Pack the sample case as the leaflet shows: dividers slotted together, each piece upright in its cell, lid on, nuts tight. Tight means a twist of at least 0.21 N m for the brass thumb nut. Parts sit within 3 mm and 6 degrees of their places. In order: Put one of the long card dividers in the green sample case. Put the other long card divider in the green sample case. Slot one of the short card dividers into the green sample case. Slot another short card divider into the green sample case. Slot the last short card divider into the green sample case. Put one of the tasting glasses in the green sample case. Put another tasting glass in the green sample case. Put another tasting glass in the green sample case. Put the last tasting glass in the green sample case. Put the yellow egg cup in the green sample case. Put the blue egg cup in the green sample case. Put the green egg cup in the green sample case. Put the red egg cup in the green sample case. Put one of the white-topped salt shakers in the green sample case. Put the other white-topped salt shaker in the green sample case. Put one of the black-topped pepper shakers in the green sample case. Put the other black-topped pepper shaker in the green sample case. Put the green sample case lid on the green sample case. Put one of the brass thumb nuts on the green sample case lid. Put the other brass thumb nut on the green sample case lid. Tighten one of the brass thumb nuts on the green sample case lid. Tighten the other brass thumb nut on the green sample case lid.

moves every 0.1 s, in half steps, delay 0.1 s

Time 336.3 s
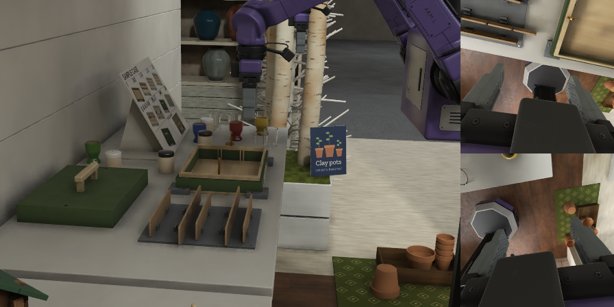C516 R563558788500600500508500600094e606487718 L514574602500600500508500600094e590489582

hold
R500494500 L500494500
R500482500e500482500 L500482500e500482500
R500464500e500464500 L500464500e500464500
R501446499e500448500 L500446500e500448500
R501436499e503444500 L501436499e503444500
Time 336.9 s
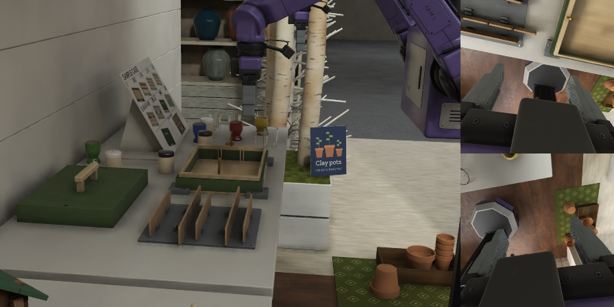C516 R563555788500600500508500600094e606485718 L514572602500600500508500600094e590486582

R501436499e503444500 L501436499e503444500
R500440500e501446501 L500440500e503446500
R500448500e500448500 L500448500e500448500
R500450500e499448501 L500450500e500448500
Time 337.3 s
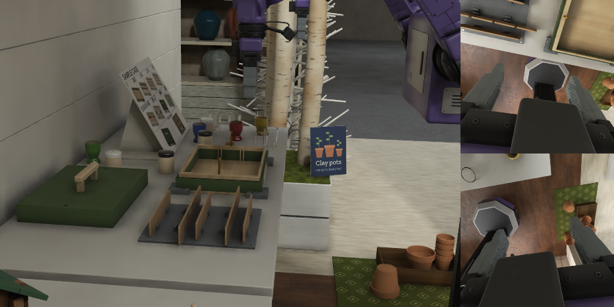C516 R563544788500600500508500600094e607475718 L514561602500600500508500600094e591477582

R500454500e497448500 L500454500e497448500
R500460500e494450500 L500462500e496450502
Re497466500 L500476500
hold
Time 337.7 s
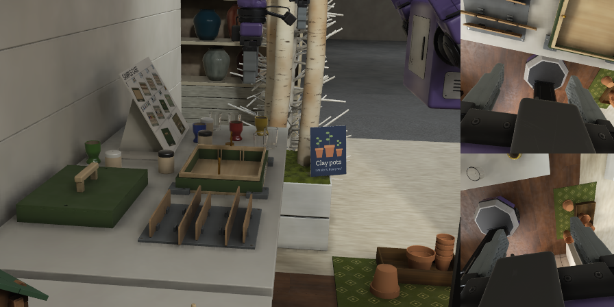C516 R563537788500600500508500600094e606466718 L514554602500600500508500600094e590468582

R500498500 L500498500
hold
hold
hold
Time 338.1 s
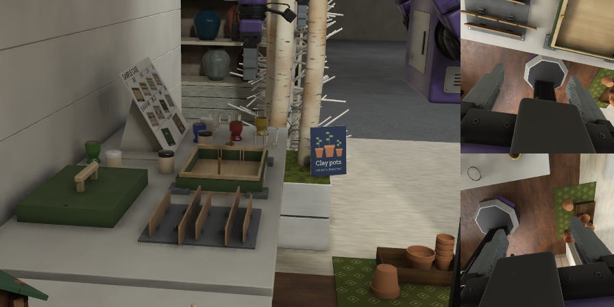C516 R563535788500600500508500600094e606464718 L514552602500600500508500600094e590466582

hold
R501504496499500499500
R504514487493498496500
R508530471484496491500
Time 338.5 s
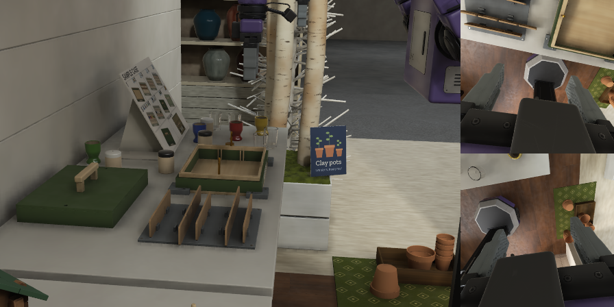C516 R563535788500600500508500600094e606464718 L514552602500600500508500600094e590466582

R513546452474494484500e501508523
R521562432467490477500e502510532
R529570411458486469500e504512542
R538572396451480465500e503516549
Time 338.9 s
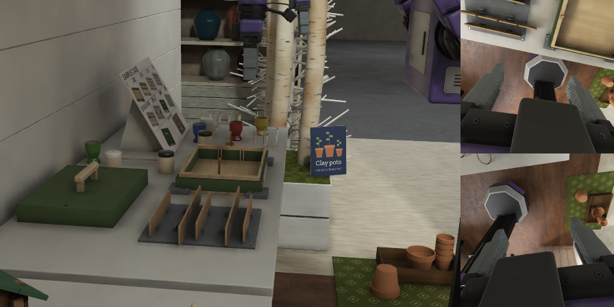C516 R565542781508599488506512599094e606465721 L514552602500600500508500600094e590466582

R546564384445474459500e503522558
R555554378442468454500e505526565
R560540378442460451500e508532571
R560528384448454451500e509538575
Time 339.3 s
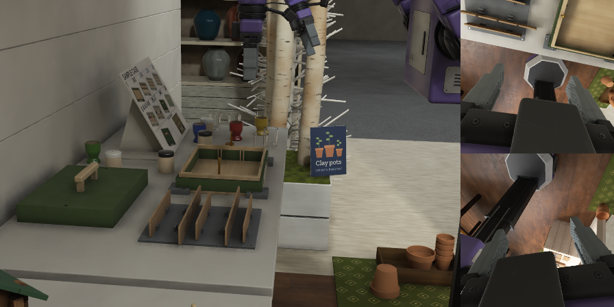C516 R574554760538583460497545589094e607468730 L514552602500600500508500600094e590466582

R557518397455450455500e512546577
R547514407464448460500e514552579
R534514414475452468500e515560580
R522516416487462479500e518566580
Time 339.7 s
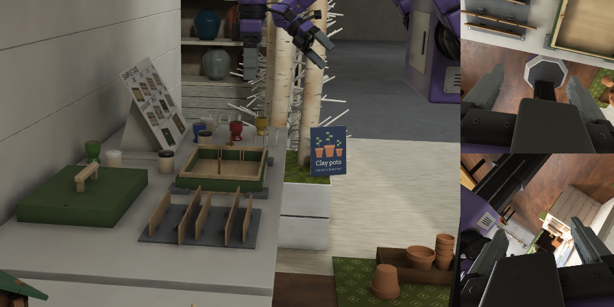C516 R583558742569558457489568573094e609475742 L514552602500600500508500600094e590466582

R510514416500474489500e523572577
R502508416510486501500e529576574
R495500421516496509500e535580571
R490490430522508518500e541580567
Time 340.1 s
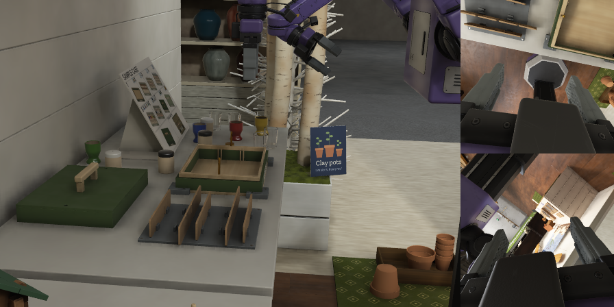C516 R584560728579553469481568571094e612487755 L514552602500600500508500600094e590466582

R486478442523518525500e547580561
R483468457526528530500e555578555
R482460472525538535500e561578549
R481458491526546536500e565574542
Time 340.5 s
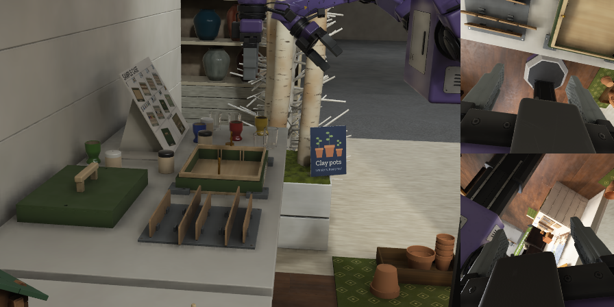C516 R582557719569566471479556580094e619500766 L514552602500600500508500600094e590466582

R482458510525550537500e570572536
R485466536527550542500e579572530
R488478563528548546500e583570523
R491494585531540546500
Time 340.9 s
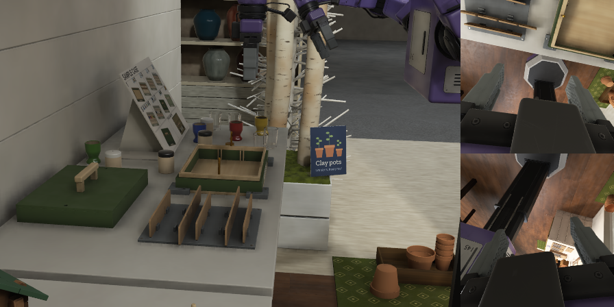C516 R579550719544584468492539592094e631513773 L514552602500600500508500600094e590466582

R496508601535530541500
R500514605538520536500
R504516600538514530500e561544500
R507514589535510524500e555534497
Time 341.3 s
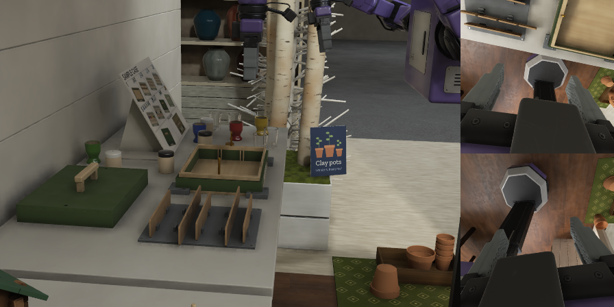C516 R578551737511598482505518598094e645524775 L514551602500600500508500600094e590466582

R511510573529506516500
R509506555523504511500
R507502534514502505500
R503502517509500503500
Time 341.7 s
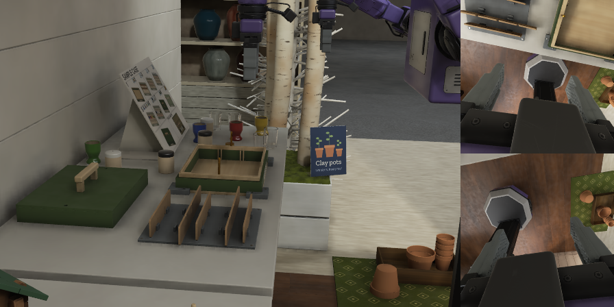C516 R580552749501600496508503600094e653529774 L514552602500600500508500600094e590466582

hold
hold
hold
L501500499
L504502496501504499500
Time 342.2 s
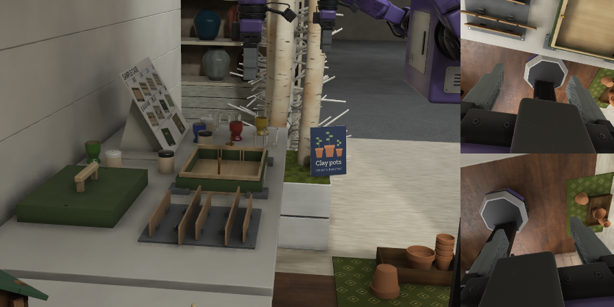C516 R580553751500600500508500600094e654530774 L514552602500600500508500600094e590466582

L508506488501508496500
L516512480503516491500e493504463
L523518470503524489500e490508447
L531522461505532486500e490514430
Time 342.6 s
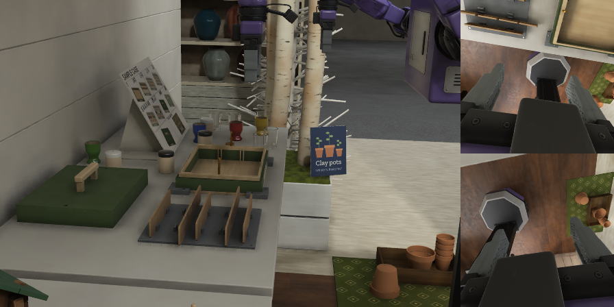C516 R580553751500600500508500600094e654530774 L516553600503600501514499599094e590466580

L537526452508538483500e489520418
L542530446509546481500e490526405
L545532441511552483500e493534394
L546534436514558485500e498544385
